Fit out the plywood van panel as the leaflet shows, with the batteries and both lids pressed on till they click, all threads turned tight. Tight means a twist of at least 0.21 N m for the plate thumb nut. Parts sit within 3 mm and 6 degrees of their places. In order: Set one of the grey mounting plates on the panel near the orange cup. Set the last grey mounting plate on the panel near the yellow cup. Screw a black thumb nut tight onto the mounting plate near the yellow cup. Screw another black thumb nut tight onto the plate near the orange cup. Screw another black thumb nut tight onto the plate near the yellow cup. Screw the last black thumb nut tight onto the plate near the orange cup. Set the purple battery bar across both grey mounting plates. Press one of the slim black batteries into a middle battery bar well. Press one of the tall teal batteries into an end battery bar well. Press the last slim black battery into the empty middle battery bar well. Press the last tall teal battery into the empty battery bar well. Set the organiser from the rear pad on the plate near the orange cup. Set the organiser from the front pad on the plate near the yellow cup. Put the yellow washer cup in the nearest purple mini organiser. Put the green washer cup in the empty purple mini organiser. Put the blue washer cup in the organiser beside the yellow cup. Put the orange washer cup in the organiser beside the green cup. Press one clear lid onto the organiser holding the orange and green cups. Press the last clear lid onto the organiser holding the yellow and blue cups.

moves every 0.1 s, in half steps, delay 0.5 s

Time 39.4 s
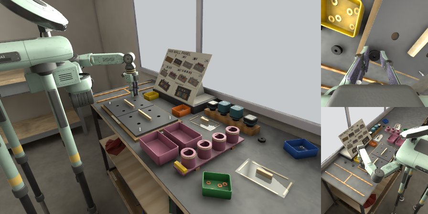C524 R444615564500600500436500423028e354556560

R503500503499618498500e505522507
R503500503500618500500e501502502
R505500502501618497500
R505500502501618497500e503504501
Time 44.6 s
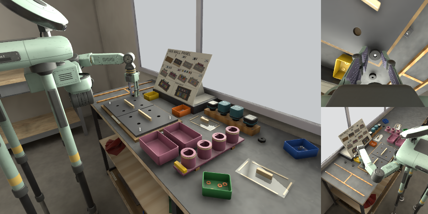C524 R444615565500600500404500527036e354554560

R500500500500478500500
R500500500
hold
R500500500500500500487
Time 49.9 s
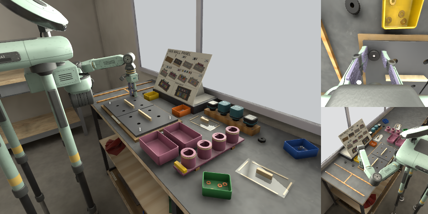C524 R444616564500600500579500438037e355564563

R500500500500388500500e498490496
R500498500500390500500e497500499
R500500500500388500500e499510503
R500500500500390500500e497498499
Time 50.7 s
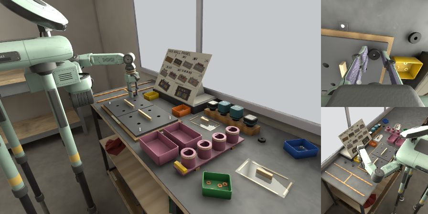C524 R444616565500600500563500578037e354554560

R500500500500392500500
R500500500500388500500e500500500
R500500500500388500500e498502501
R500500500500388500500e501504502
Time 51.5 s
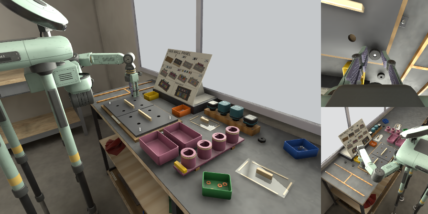C524 R444616564500600500416500555037e354554560

R500500500500436500500
R500500500500478500500
hold
R500500500500500500500
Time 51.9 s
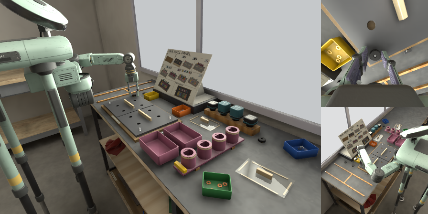C524 R444616565500600500403500475037e354554560

hold
R500500500500500500487
hold
hold
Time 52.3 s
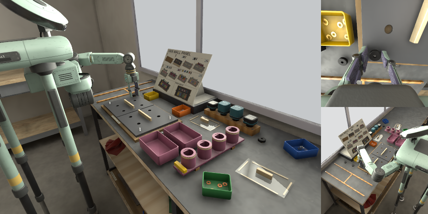C524 R444616565500600500420500439037e354552559

hold
hold
hold
R503500501500500500493
R503500501500500500504
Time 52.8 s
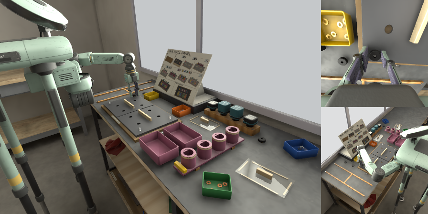C524 R444616564500600500421500439029e354552559

R503500501500508500500
R503500501500546500500
R503500501500588500500
R503500501500606500500e498544516
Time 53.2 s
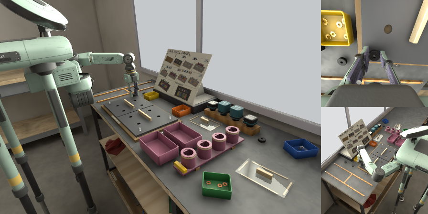C524 R444616564500600500421500439028e354552559

R503500501500610500500
R503500501499612498500
R503500501499612498500
R504500500500610500500
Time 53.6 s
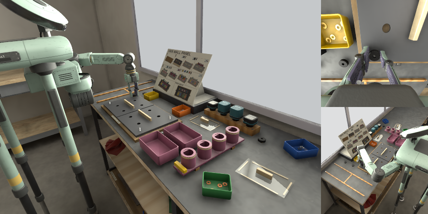C524 R444616564500600500408500460028e354555560

R504500500499610498500
R504500500499614498500
R504500500499614498500e501506502
R504500500499610498500
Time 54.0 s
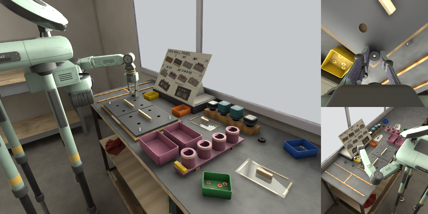C524 R444616564500600500413500549028e354564563

R504500500499610498500
R506500498499614498500e497496499
R506500498499612498500
R504500498499614498500e501510502
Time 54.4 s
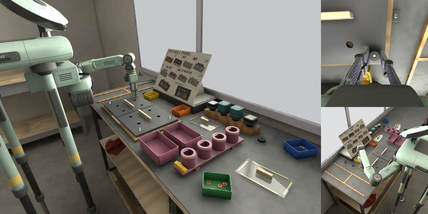C524 R444616565499600500468500595028e355568564

R504500498499612498500e497492497
R504500498499612498500
R504500498500614500500e502512504
R503500497500610500500e502492499
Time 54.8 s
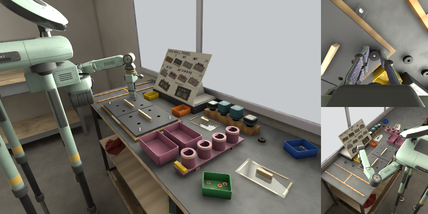C524 R444616565499600500548500588028e355569564

R503500497500612500500e499492498
R503500497498614501500
R503500497498614501500e500496500
R501500497500612500500e499490498
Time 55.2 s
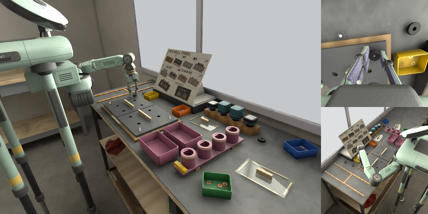C524 R444616565500600500597500524028e355570564

R501500497500602500500
R501500497500564500500
R501500497500526500500
hold
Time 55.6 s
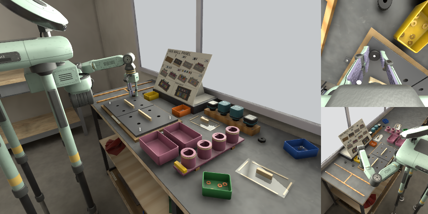C524 R444616565500600500583500444028e355569564

hold
R502500499500500500510
R502500499500500500509
hold
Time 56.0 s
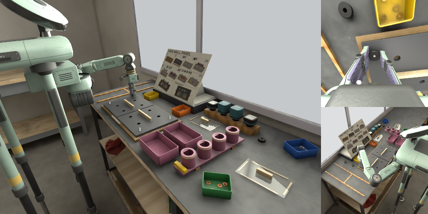C524 R444616565500600500538500407028e355570565

hold
R500500500500492500500
R500500500500454500500
R500500500500412500500
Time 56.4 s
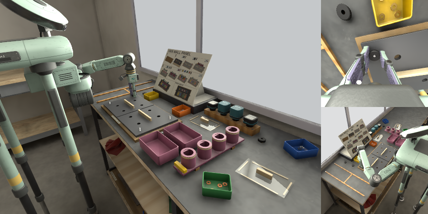C524 R444616564500600500537500407031e355570565

R500500500500396500500
R500500500500392500500
R500500500499388498500e493462488
R500498500499388498500
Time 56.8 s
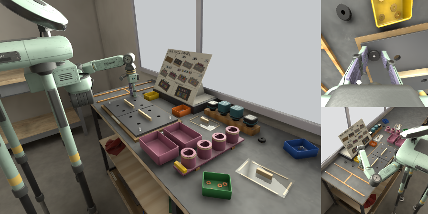C524 R444616564500600500543500410037e355569564

R499498498500390500500
R500500500500390500500
R498500501500390500500
R498500501500392500500e498488494
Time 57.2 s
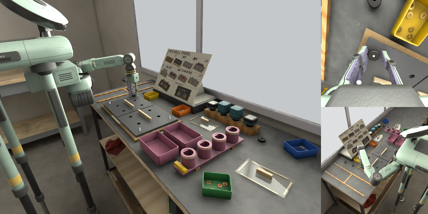C524 R444616564500600500594500467037e354562562

R500500500500390500500e499498498
R502500499499390498500e499510503
R500500500500388500500e498502501
R500500500500390500500e501502502
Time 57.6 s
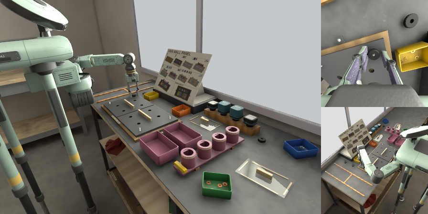C524 R444616564500600500582500557037e354554560

R500500500500388500500e500500500
R500500500500388500500e499496498
R500500500500390500500e500502500
R500500500500390500500
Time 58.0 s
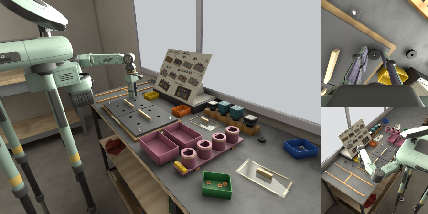C524 R444616564500600500514500599037e354554560

R500500500500390500500e501504502
R500500500500390500500e501502502
R500500500500388500500e501502502
R500500500500388500500e500500500
